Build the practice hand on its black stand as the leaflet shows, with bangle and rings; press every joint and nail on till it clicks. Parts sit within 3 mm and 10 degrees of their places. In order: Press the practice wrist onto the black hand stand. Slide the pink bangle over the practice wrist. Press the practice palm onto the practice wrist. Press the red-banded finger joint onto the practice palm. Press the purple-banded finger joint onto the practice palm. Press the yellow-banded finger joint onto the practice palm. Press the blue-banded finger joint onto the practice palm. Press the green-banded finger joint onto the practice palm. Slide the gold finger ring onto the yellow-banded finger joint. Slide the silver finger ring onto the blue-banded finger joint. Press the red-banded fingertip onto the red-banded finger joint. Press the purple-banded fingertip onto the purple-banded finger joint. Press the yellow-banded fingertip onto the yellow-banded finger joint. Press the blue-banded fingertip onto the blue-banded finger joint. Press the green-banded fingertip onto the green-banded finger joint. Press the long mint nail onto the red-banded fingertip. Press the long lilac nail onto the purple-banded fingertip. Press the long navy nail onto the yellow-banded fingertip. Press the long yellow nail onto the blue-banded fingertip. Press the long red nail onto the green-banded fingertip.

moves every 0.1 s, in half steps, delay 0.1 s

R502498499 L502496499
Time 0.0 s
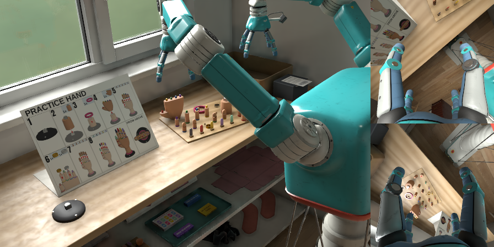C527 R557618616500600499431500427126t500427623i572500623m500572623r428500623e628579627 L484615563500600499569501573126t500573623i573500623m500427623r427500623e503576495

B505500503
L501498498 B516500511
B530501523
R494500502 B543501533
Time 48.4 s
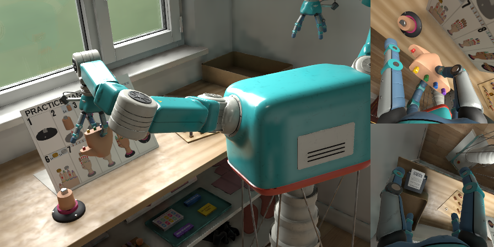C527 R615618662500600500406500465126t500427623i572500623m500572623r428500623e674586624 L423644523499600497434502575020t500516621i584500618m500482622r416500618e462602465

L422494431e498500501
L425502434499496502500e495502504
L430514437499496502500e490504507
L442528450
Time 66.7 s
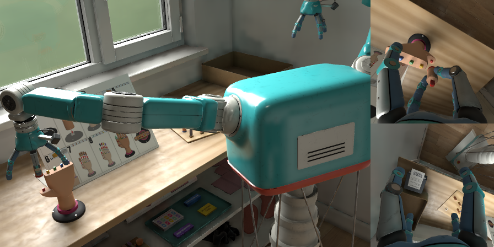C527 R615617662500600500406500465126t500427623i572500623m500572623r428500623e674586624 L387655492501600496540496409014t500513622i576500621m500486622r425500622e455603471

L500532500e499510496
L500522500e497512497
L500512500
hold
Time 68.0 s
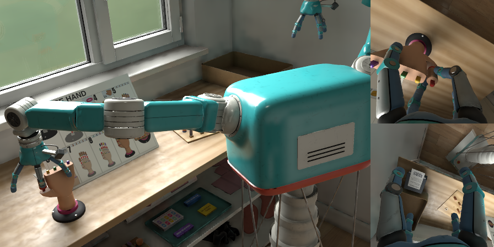C527 R615617662500600500406500465126t500427623i572500623m500572623r428500623e674586624 L387664491500600500540500408014t500513622i576500621m500486622r425500622e456606469

L499506498
hold
hold
hold
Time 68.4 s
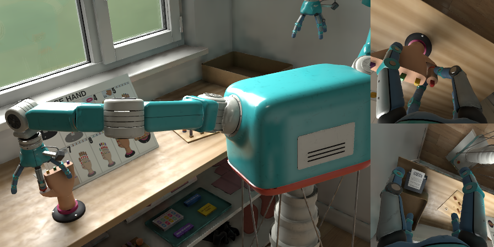C527 R615617662500600500406500465126t500427623i572500623m500572623r428500623e674586624 L387665492500600500540500408014t500513622i576500621m500486622r425500622e456606469

L501506498
L501512498
L499514498
L499516498m500523486
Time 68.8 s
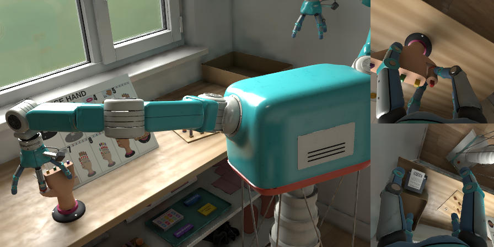C527 R615618662500600500406500465126t500427623i572500623m500572623r428500623e674586624 L387666492499600500540500408014t500513621i576500621m500486622r425500622e456606469

L499518498t500485491m500524485
L499520498t500484490m500525484
L500516500t500483490m500526483
L502512499t500482489m500527482
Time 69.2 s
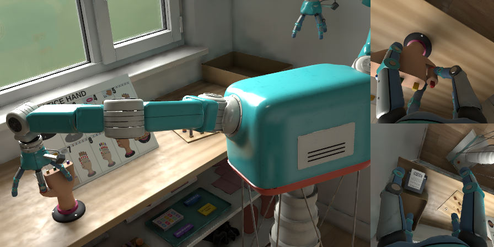C527 R615618662500600500406500465126t500427623i572500623m500572623r428500623e674586624 L387667491499600500540500408014t500513621i576500621m500486622r425500622e456606469

L501504498t500481487m500529480
L501498498t500480487m500530478
L501498498
L501498498
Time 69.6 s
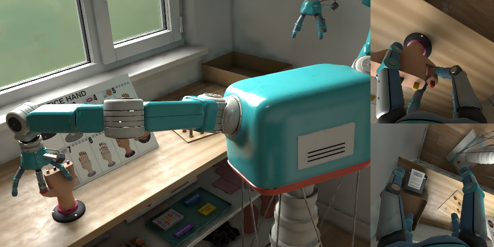C527 R615618662500600500406500465126t500427623i572500623m500572623r428500623e674586624 L387667492500600500540500408014t500513621i576500621m500486622r425500622e456606469

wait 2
Lt500490494m500516491
Lt500500499m500501500
Lt500502500m500499500
Lt500503500m500498500
Lt500503500m500498499
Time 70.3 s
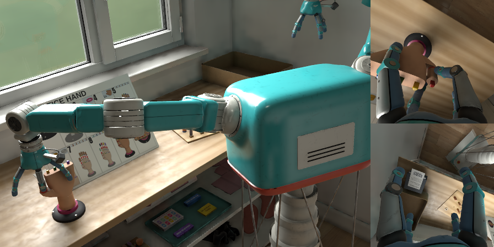C527 R615617662500600500406500465126t500427623i572500623m500572623r428500623e674586624 L387667491500600500540500408017t500515621i576500621m500484622r425500622e456606469

Li501500499m500498499r499500499
L500498500i504500498m500498500r496500498
Lm500498500
Li504500498r496500498
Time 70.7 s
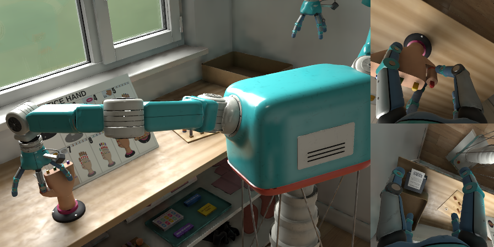C527 R615617662500600500406500465126t500427623i572500623m500572623r428500623e674586624 L387667491500600500540500408022t500518621i576500621m500482622r425500621e456606469

Lt500502501i508500496m500498501r492500496
L500490500t500503501i510500495r487500493
L500478500i513500492m500498501r489500494
L501464498t500502501i511500492r489500493
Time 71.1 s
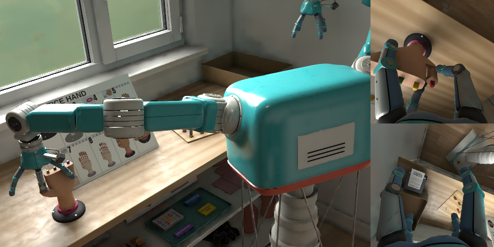C527 R615617662500600500406500465126t500427623i572500623m500572623r428500623e674586624 L387666491500600500540500408026t500519622i585500617m500480622r416500617e456606469

L501456498r493500494
L502450499502502499500t500501501e500498500
L504450505502506499500r497500497
L514452521500516500500
